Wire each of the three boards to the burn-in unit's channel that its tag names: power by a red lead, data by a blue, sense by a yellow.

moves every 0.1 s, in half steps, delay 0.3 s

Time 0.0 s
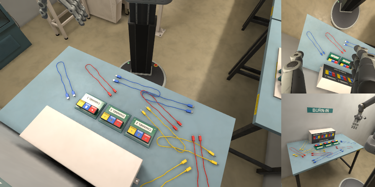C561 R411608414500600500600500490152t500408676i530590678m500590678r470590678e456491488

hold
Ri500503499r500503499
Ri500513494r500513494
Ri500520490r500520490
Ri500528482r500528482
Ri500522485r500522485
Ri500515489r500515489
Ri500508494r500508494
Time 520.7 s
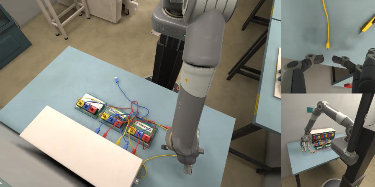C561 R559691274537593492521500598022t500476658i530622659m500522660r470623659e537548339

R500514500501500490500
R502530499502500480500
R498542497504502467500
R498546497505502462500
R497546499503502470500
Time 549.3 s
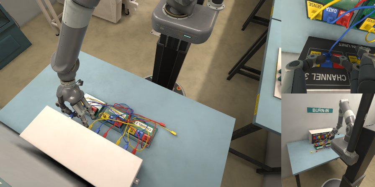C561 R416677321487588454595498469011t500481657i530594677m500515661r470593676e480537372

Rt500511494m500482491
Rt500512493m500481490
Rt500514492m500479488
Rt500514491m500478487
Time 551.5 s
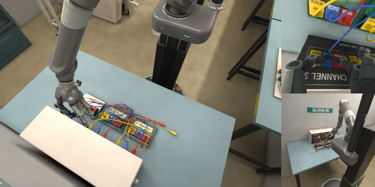C561 R415677320489588454596498473013t500480657i530595676m500517660r470595677e479538372

Rt500495501i500517491r500522487
Ri500517490m500505500r500523486
Ri500516489r500524484
R509502499497498499500t500502500i500515489r500528479
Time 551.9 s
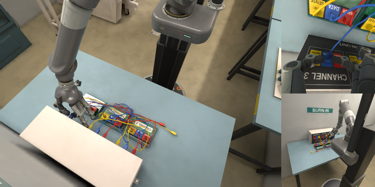C561 R414677320489588454596498472027t500473657i530608670m500524660r470599674e479538372

R515502505488502496500t500502500m500497500r500521485
R514504515479510492500r500518485
R508504521469514488500m500498500r500502498
R509506518463514485500r500499500
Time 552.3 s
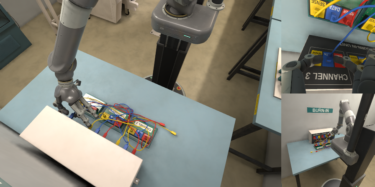C561 R416678320490585449595493471026t500475657i530624658m500524660r470625657e477538375

R507508512468512486500r500497503
R507506508478508490500t500503500m500496500
R505504504487504494500t500504500m500495500
R501502502t500505500m500495500
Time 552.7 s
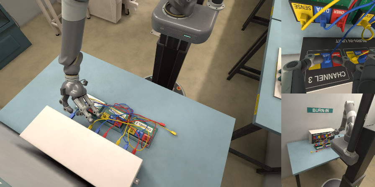C561 R418679323492572432591477465024t500475658i530623658m500523660r470626656e467541388

Rt500504500m500495500
Rt500503500m500495500
Rt500503500m500495500
Rt500504500m500495500
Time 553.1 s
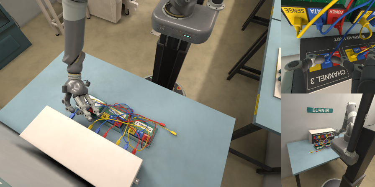C561 R418679323492570429590474465015t500479658i530623658m500517660r470625657e464542391

Rt500504500m500495500
Rt500501500m500495500
Rm500498499
Rt500509495i500499500m500487492r500498502
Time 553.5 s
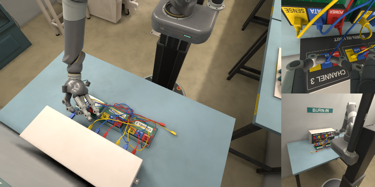C561 R418679323492570429590474465007t500482659i530623658m500512661r470625657e464543391

Rt500517490i500496503m500476483r500494505
Rt500522486i500493506m500470477r500491508
R500500493i500493505r500491507
R500500488i500494504m500470478r500492506
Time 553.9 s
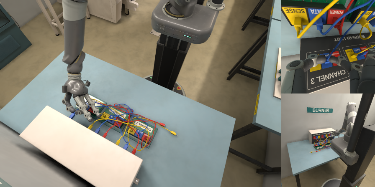C561 R418679324492570429590474464005t500482658i530619662m500510660r470623659e464542391

R497500483i500495504r500492506
R495500477i500492505r500492505
R494500475i500492505r500492505
R494500471i500495503r500495503
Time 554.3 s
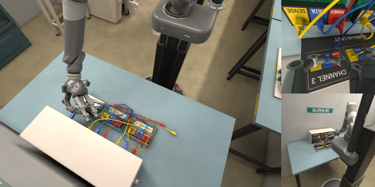C561 R417679324491570429590474463004t500483658i530611668m500510660r470612668e464543390

R495500468i500496502r500494503
R495498465
R495498465i500497502r500495503
Ri500496502r500495502
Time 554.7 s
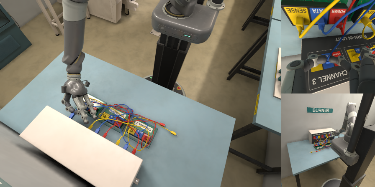C561 R417680323491571430589475463004t500484657i530604672m500511660r470605672e464543390

hold
Ri500499500
Ri500499500r500497501
R493498462i500498501
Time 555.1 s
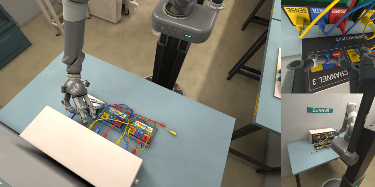C561 R417680323491570430589475463004t500484657i530599675m500511659r470597675e464543390

R493498458
R493498458i500497501
hold
hold
R491498454
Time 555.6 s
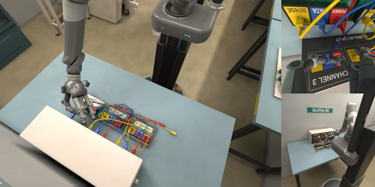C561 R417680323491571430589475463004t500484657i530597676m500511659r470595676e464544390

R489498451
hold
hold
R488498446
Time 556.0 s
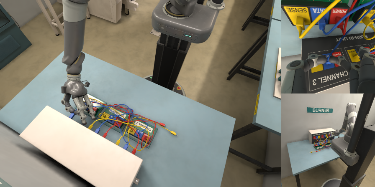C561 R417680323491570430589475463004t500484657i530595676m500511659r470595676e464544389

R487498445
R484498447i500499500m500472483
Rt500516492m500474486
hold
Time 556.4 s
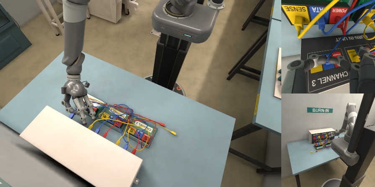C561 R417681322491570430589474463000t500487654i530595676m500508654r470595676e464545389

hold
R493496476
R501498497i500501500
R500502500t500511495i500508496m500482492r500507497
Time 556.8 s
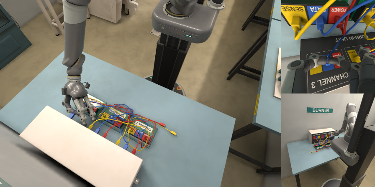C561 R417681322491570429589474463000t500487654i530594676m500508654r470595676e464545389

Rt500500499i500517491m500499500r500517491
R498502497t500493502i500521488m500511504r500522487
Rt500492502i500517489m500513504
Rt500492502i500514489m500514504r500515488
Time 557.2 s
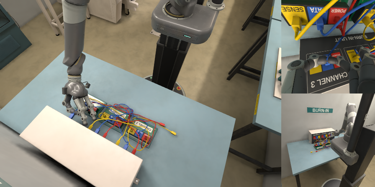C561 R417681322492570429590474464000t500486656i530601673m500507656r470601673e464545390

Rt500496501i500510492m500511503r500510492
Rm500503501
R501496502t500497500i500504497m500502500
R503482510t500496500m500501500
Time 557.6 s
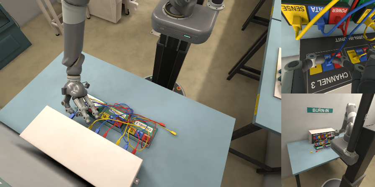C561 R417681322492570429590474465020t500478658i530621660m500521660r470622659e464545390

R506466517505500501500
R502458520523502503500
R497456518542504503500
R489458516548504506500
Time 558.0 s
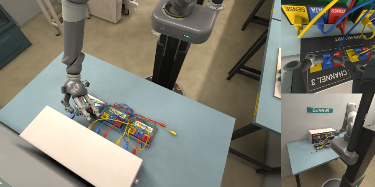C561 R418678324492571430590475464025t500475657i530625657m500523660r470625657e465541390

R483462518545504505500
R476458519540506504500
R470450520533504504500
R472446519523502503500
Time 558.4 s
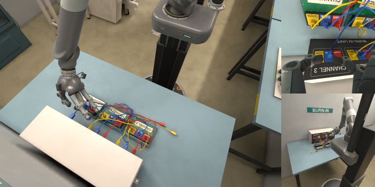C561 R415668330487590458589492456026t500474657i530625657m500523660r470625657e481529378

R476454519
R481468514
R490486506
hold
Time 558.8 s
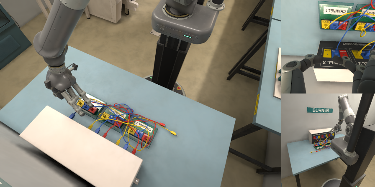C561 R410658334485594470589499454026t500474657i530625657m500523660r470625657e490526371

R502500499501500502500
hold
R500500500
R500490500
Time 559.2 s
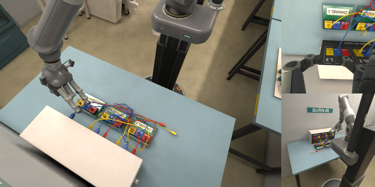C561 R409656335485595471589500454026t500474657i530625657m500523660r470625657e491525372

R500470500
R500444500
R501424502
R500410500
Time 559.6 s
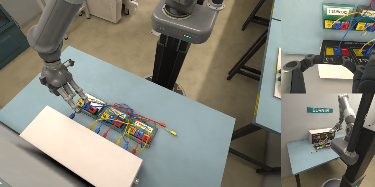C561 R408653334485594471589500454026t500474657i530625657m500523660r470625657e492524372

R500400500
R500398500
R500402500
R499412498
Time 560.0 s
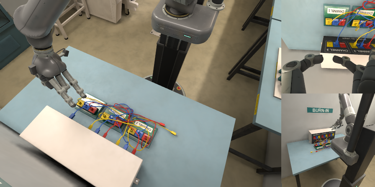C561 R409631335484594471589500454026t500474657i530625657m500523660r470625657e500515375

R499426498e515476521
R500446500
R498462501
R500480500
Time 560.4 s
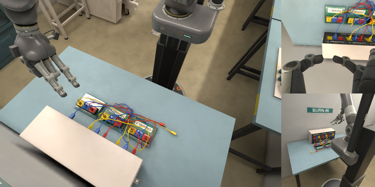C561 R409613334484594471589500454026t500474657i530625657m500523660r470625657e505508380

R501492497
hold
hold
hold
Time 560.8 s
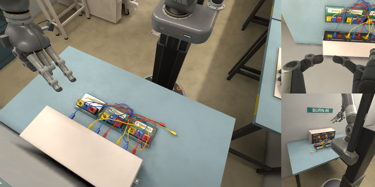C561 R409609335485595471589500454026t500474657i530625657m500523660r470625657e507506381

R500504500e498506501
R500514500e498516501
R500524500e500526500
R500534500e500536500
R500544500e499542498
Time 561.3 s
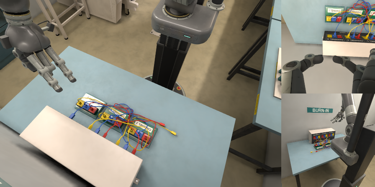C561 R409611335485595471589500454026t500474657i530625657m500523660r470625657e507508382

R500554500e496544498
R500548500e497542499
R500540500e500540500
R501536502e500540500
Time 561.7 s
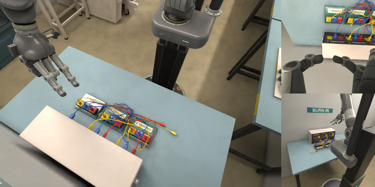C561 R409620335485594471589500454026t500474657i530625657m500523660r470625657e506517381

R501540502e500540500
R500542500e499542498
R500538500e500540500
R500538500e500540500
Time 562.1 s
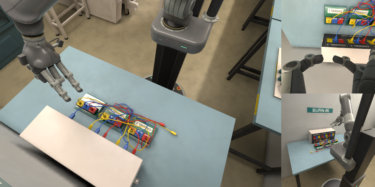C561 R409631335485594471589500454026t500474657i530625657m500523660r470625657e506526381

R500540500e500540500
R500540500e500540500
R500540500e500540500
R500538500e500540500
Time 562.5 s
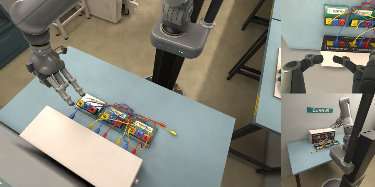C561 R409639335485594471589500454026t500474657i530625657m500523660r470625657e506535381

R500538500e500540500
R500538500e500540500
R500540500e500540500
R500538500e500540500
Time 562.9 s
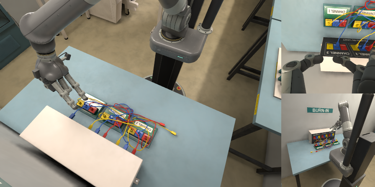C561 R408648335485594471589500454026t500474657i530625657m500523660r470625657e506544381

R500534500e501538502
R500524500e503534505
R500512500
hold
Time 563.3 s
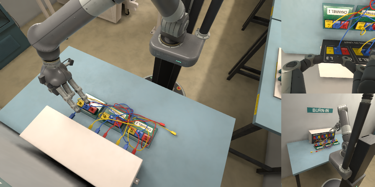C561 R408656335485594471589500454026t500474657i530625657m500523660r470625657e506553381

R500500500
hold
hold
hold
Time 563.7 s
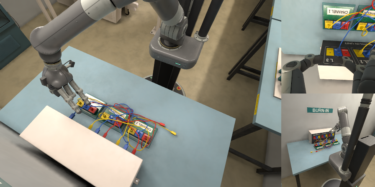C561 R408657335485594471589500454026t500474657i530625657m500523660r470625657e507555382

R500474500
R502450499498502497500
R503446498483510484500
R501458497468518470500
R499466498462522460500
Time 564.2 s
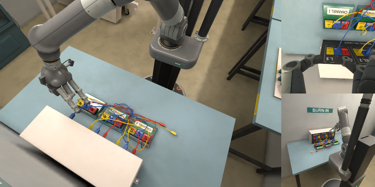C561 R409652334485594470588499453026t500474657i530625657m500523660r470625657e508554383

R504470495459520455500
R507470489456516454500
R504472488455512453500
R505478490456508450500
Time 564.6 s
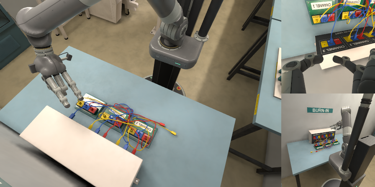C561 R410642332506583444573458446026t500474658i530625657m500523660r470625657e499554391

R507488489456506450500
R507502489454502451500
R505516490454500451500
R503534493456500450500
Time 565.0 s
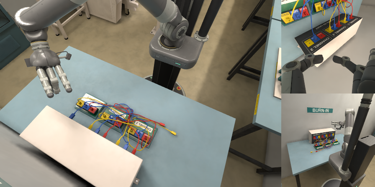C561 R412638329525558423550424459026t500474658i530625657m500523660r470625657e485560400

R503546493458500450500
R502564496464500456500
R502582499474500464500
R502586499486500481500
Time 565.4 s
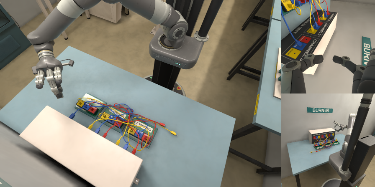C561 R414643327539519410518402487026t500474658i530625657m500523660r470625657e467576408

R502576499
R502554499
R501536502
R501518502
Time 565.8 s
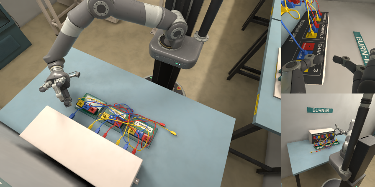C561 R414660327541501409502400499026t500474658i530625657m500523660r470625657e456594411

R500506500
hold
hold
hold
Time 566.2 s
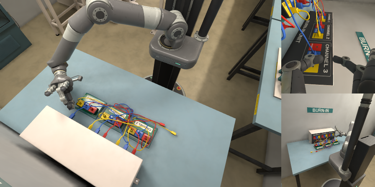C561 R414665327541501409502400499026t500474658i530625657m500523660r470625657e455597410

R502512499
R502526499
R502538496
R504544495
R508544486
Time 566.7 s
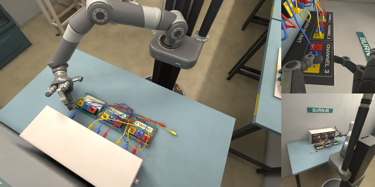C561 R414668327541502409502400499026t500474658i530625657m500523660r470625657e454599410

R509534473
R509520469
R506506471
R501500478
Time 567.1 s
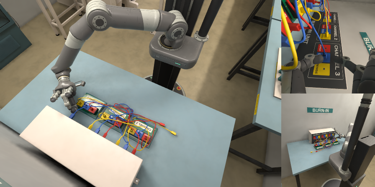C561 R415676323541501409502400499026t500474658i530625657m500523660r470625657e453605407

R498500485
R498500492
hold
hold
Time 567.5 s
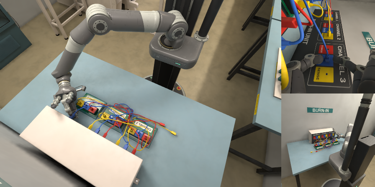C561 R416677318541502409502400499026t500474658i530625657m500523660r470625657e453607404

Rt500505501m500495500
Rt500506501
Rt500506500m500495500
Rt500504500m500494500
Rt500503500m500495500
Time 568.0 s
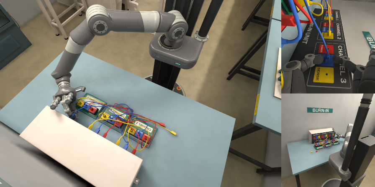C561 R416677318541502409502400499019t500478658i530625657m500520660r470625657e453607404

Rt500498500m500495500
Rm500494500
Rm500498499
Rt500508496i500497503m500489493r500498502
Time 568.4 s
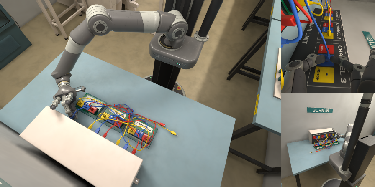C561 R416677318541502409502400499012t500480658i530625657m500515661r470625657e453607404

Rt500516491i500493506m500479485r500495505
Rt500521487i500493506m500472478r500491508
Rt500518489i500492506m500472480r500491507
Rt500518490i500492506m500471479r500492506
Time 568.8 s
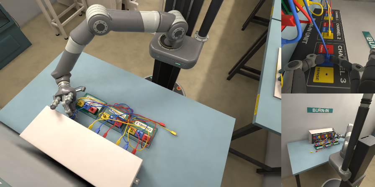C561 R416677318541502409502400499008t500481657i530623659m500512659r470623658e453607404

Ri500492506r500492506
Ri500492505m500470479r500492505
Ri500492505r500492505
Ri500492505m500470478
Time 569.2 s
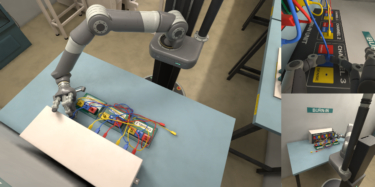C561 R416677318541501409502400499006t500483657i530613666m500512659r470613667e453607404

Ri500492505r500493504
R500500496i500492504r500493504
R497498490
R496498486
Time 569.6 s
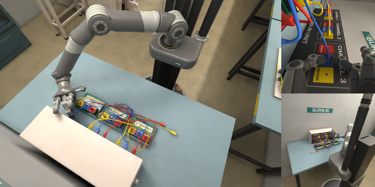C561 R416677318541501409502400499006t500483657i530604672m500513660r470605672e453607404

R494500483i500496502r500498501
R493500481
R493498481
hold
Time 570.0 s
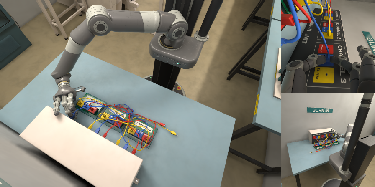C561 R415677317541501409502400499007t500483656i530597676m500513659r470599675e453607404

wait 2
R495498480
R495498480
R496498481
hold
